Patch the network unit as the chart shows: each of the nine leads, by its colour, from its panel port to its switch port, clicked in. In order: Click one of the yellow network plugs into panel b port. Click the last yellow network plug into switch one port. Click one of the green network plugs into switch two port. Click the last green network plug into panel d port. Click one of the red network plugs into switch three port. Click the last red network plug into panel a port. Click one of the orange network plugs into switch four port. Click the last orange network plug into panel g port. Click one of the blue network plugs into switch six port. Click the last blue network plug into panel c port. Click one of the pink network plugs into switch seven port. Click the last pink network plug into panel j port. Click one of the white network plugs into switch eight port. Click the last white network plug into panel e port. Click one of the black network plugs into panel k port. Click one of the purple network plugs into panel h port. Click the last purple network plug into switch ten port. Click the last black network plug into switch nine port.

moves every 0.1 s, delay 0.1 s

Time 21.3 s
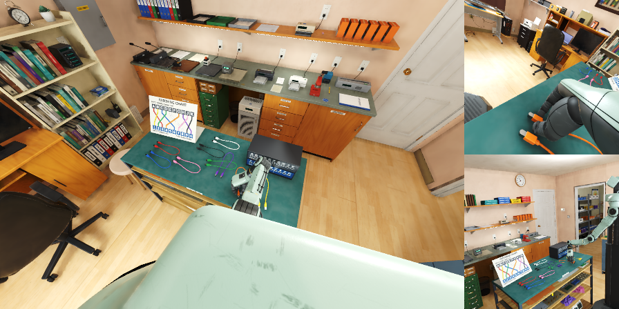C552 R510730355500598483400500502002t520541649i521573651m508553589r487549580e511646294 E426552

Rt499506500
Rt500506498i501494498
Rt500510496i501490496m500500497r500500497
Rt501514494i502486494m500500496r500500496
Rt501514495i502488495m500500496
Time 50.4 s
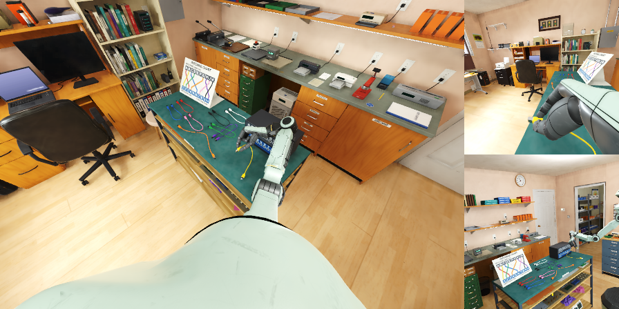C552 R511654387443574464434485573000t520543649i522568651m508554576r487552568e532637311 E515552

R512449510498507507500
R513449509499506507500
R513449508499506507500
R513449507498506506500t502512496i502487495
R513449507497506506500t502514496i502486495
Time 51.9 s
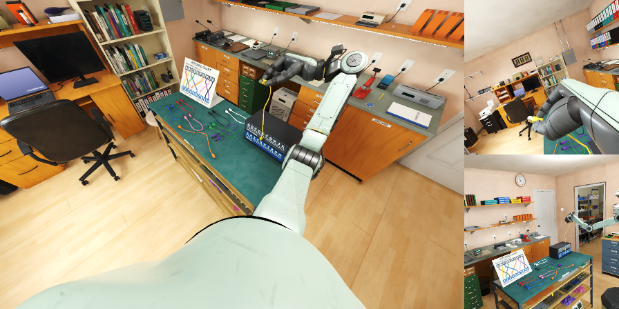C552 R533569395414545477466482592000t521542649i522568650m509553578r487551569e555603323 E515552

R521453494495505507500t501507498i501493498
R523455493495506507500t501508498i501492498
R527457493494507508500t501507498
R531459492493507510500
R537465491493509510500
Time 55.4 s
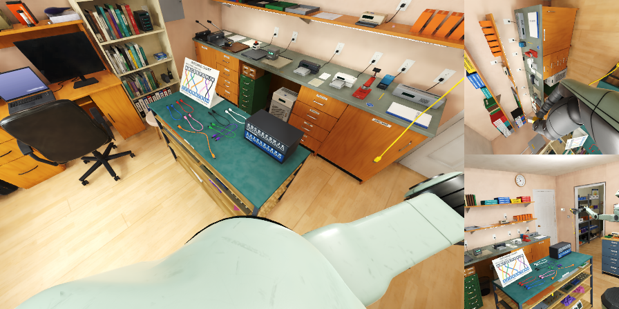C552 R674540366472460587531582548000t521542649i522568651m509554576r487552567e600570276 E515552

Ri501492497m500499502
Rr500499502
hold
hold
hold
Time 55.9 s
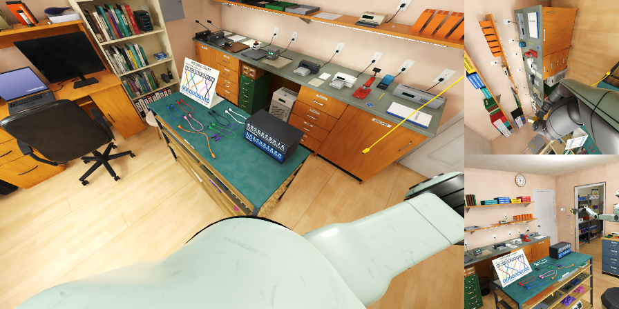C552 R674540366472460587532582548000t522542649i522569651m509553577r487551569e600570276 E515552

B500500502
B500500507
B500500514
B500500521
R498499502 B500500526
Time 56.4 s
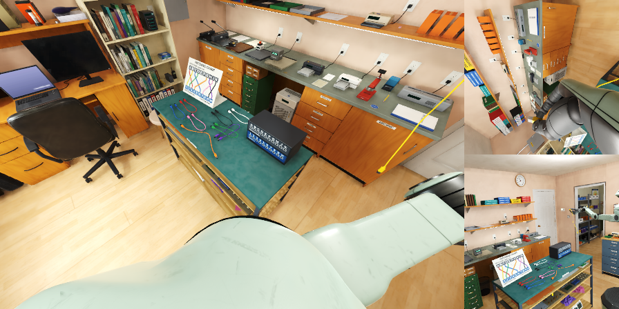C552 R674540366472460587531582548000t522542649i522569650m509553577r487551570e600570275 E515552

B500500532
R499500501 B500500538
R499500501 B500500543
B500500548
B500500552
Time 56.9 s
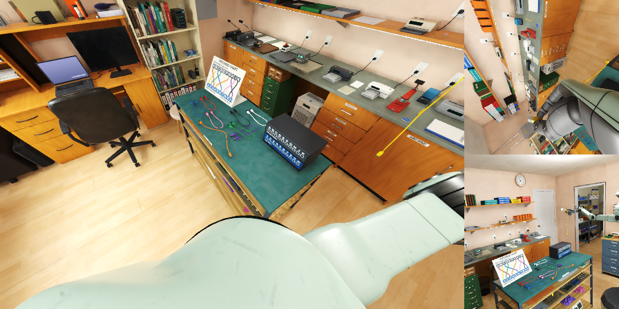C552 R674540366472460587531582548000t522542649i522569650m509553577r487551570e600570274 E515552

R499500501 B500500556
B500500559
B500500562
B500500565
B500500566
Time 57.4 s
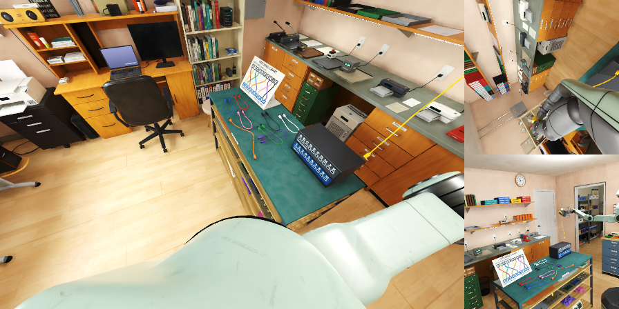C552 R674540367472460587531582548000t522542649i522569650m509553577r487551570e601570274 E515552

B500500567
R499499500 B500500568
B500500568
B500500567
B500500565
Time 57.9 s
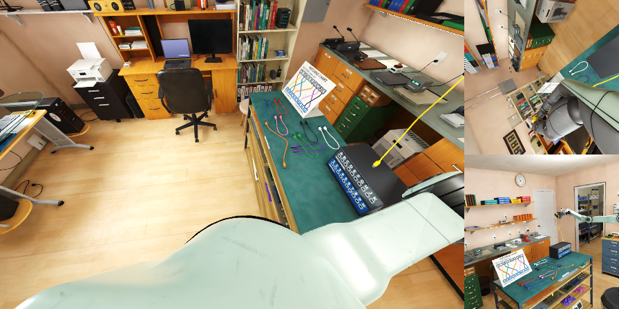C552 R674540367472460587531582548000t522542649i522569650m509553577r487551570e601570274 E515552

B500500563
B500500561
B500500557
B500500554
B500500550
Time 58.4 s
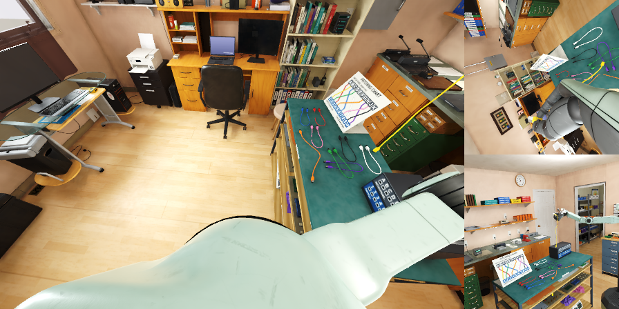C552 R674540367472460587531582548000t522542649i522569650m509553577r487551570e600570274 E515552

R500500499 B500500545
B500500539
B500500534
B500500529
R500499499 B500500523
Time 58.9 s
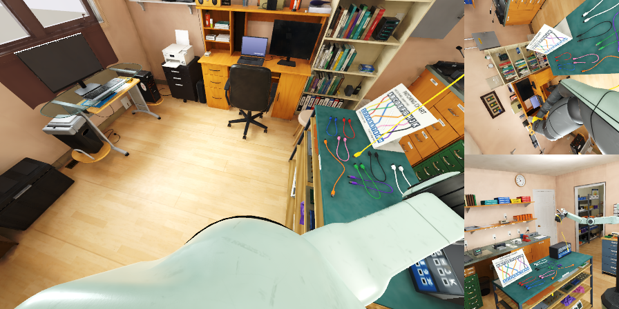C552 R674540367472460587532582548000t522542649i522569650m509553577r487551570e600570275 E515552

B500500517
R501500498 B500500510
hold
B503500501
R500499499 B509500500
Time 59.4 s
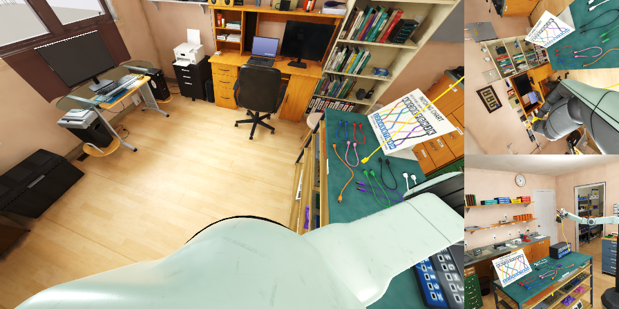C552 R674540366472460587532582548000t522542649i522569650m509553577r487551570e600570276 E515552

B515500499
B520500499
Rt500507498m500500501 B526500500
B532500500
B537500499
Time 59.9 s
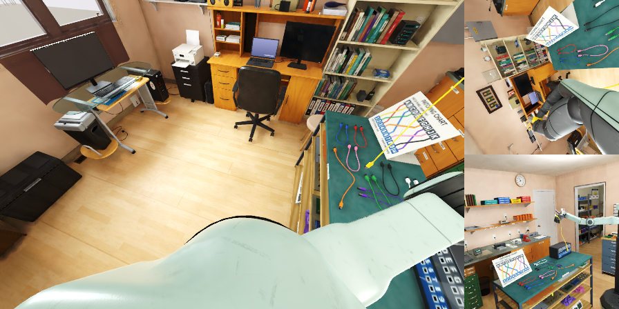C552 R674540366472460587532582548000t521542649i522568650m509553578r487551570e599570275 E515552

Rt501507498 B541500499
B546500500
B550500500
B554500499
B557500499
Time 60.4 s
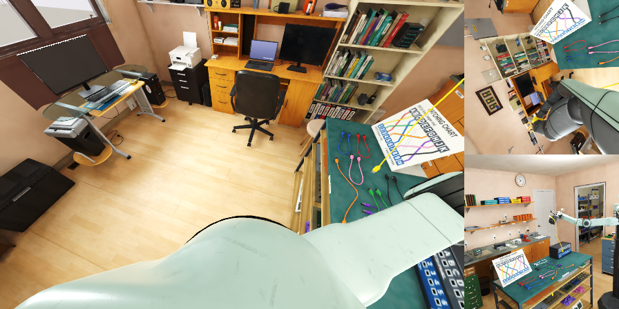C552 R674540366472460587532582548000t521542649i522568650m509553578r487551570e599570273 E515552

B559500500
B561500500
B563500499
B564500499
B565500500
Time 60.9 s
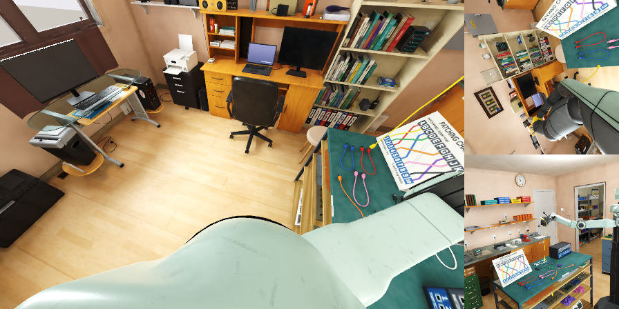C552 R674540366472460587532582548000t521542649i522568650m509553578r487551570e599570273 E515552

B564500500
B563500499
B562500499
B560500499
B557500500
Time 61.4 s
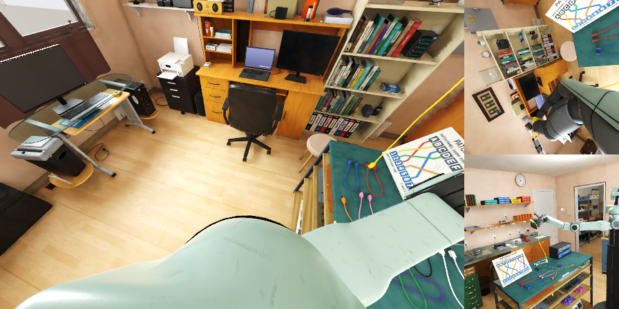C552 R674540366472460587531582548000t521542649i522568650m509553578r487551570e599570273 E515552

B554500500
B551500500
B547500499
B543500499
B538500500
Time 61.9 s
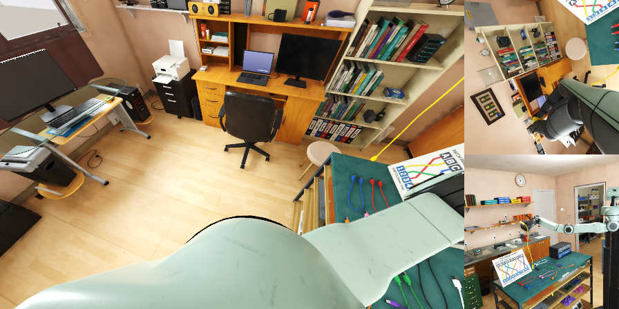C552 R674540366472460587531582548000t521542649i522568650m509553578r487551570e599570273 E515552

B533500500
B528500500
B522500500
B516500500
B510500500
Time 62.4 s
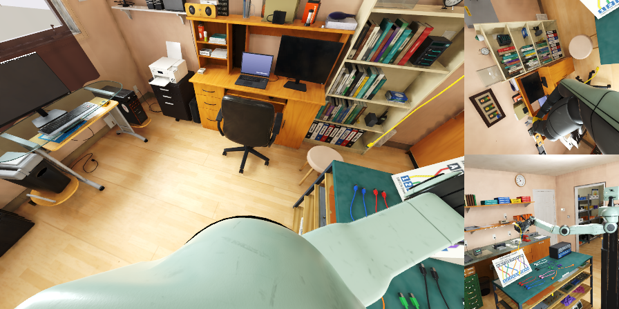C552 R674541366472460587531582548000t521542649i522568650m509553578r487551570e599570275 E515552

hold
B500500497
B500500492
B500500485
B500500478
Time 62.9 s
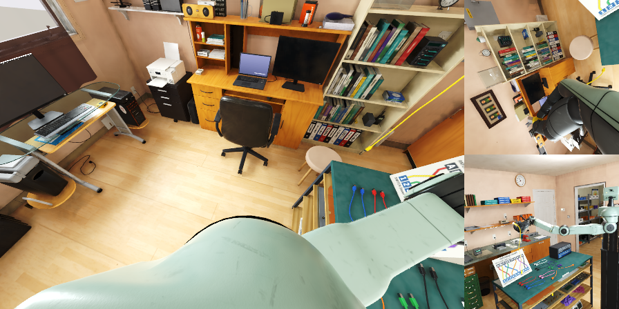C552 R674540366472460587532582548000t521542649i522568650m509553578r487551570e600570277 E515552

R501501500 B500500473
R501500498 B500500467
B500500461
B500500456
R500499499 B500500452
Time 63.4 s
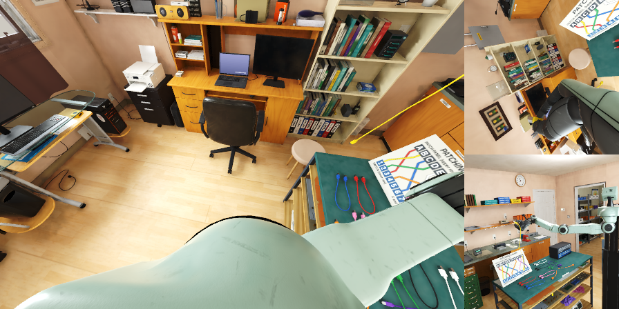C552 R674540366472460587532582548000t521542649i522568650m509553578r487551570e599569278 E515552

B500500448
B500500444
R500500499 B500500440
B500500437
R500499499500501500500 B500500435
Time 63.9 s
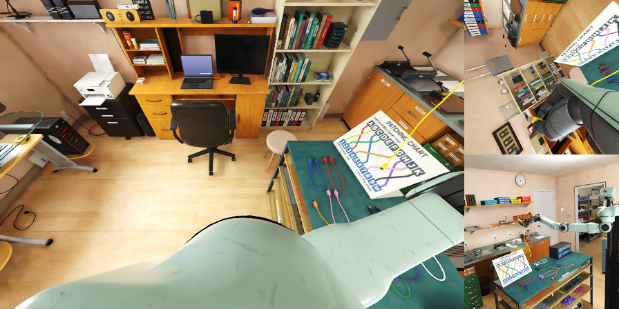C552 R674540366472460587531582548000t521542649i522568650m509553578r487551570e598569278 E515552

B500500434
R499500500 B500500433
B500500432
B500500432
B500500433
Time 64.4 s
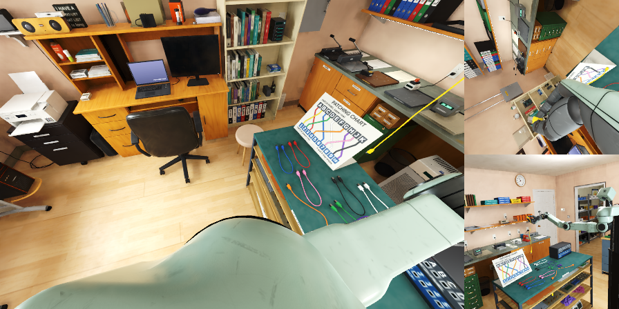C552 R674540365473460587532582548000t521542649i522568650m509553578r487551570e598570278 E515552

B500500435
B500500437
B500500439
B500500442
B500500446
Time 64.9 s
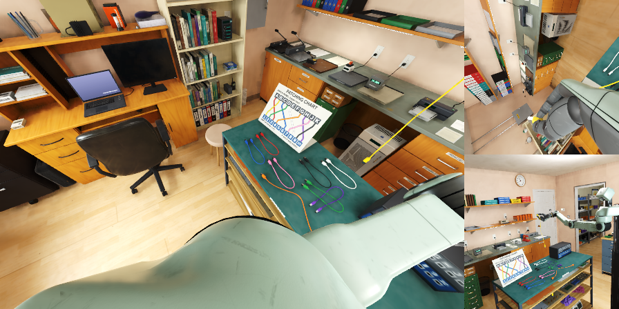C552 R674540365472460587532582548000t521542649i522568650m509553578r487551570e598570278 E515552

B500500450
B500500454
B500500459
R499500501 B500500465
B500500470
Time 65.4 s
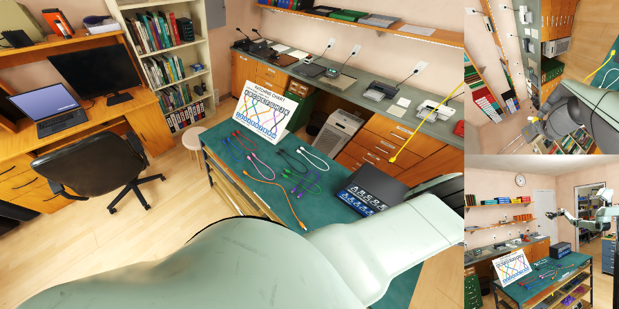C552 R674540365472460587532582548000t521542649i522568650m509553578r487551570e599570277 E515552

R498500502 B500500476
B500500482
R498499502 B500500489
hold
hold
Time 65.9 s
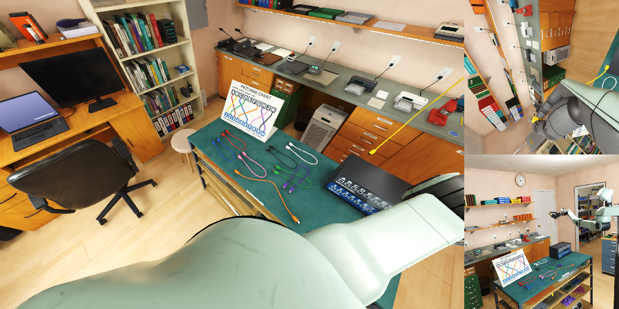C552 R674540366473460587532582548000t521542649i522568650m509553578r487551570e599571276 E515552

hold
R500500500
hold
hold
hold
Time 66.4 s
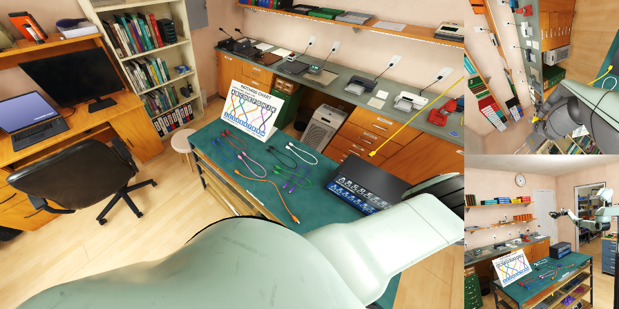C552 R674540366473460587532582548000t521542649i522568650m509553578r487551570e599571276 E515552

hold
hold
hold
E490500
E466500
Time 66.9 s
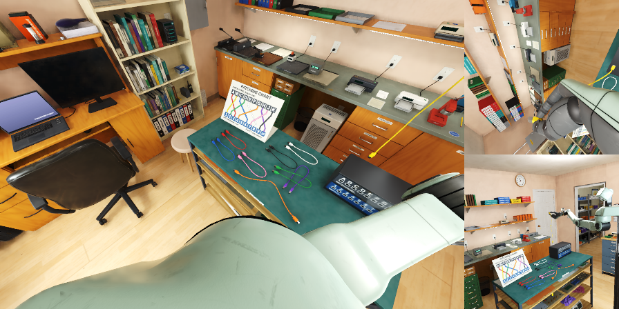C552 R674540366472460587532582548000t521542649i522568650m509553578r487551570e599571276 E515552

E433500
E402500
E382500
E378500
E390500
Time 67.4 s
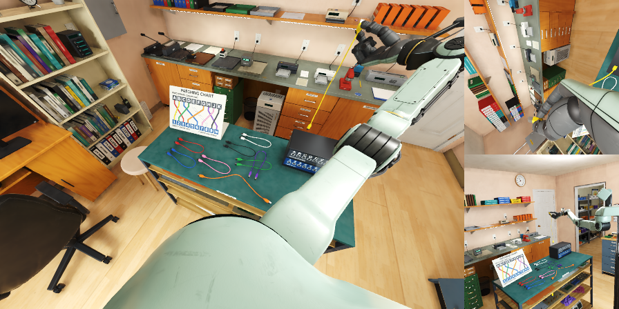C552 R600540428438460567508582557000t521542649i522568650m509553578r487551570e571571315 E490552

E417500
hold
hold
hold
hold
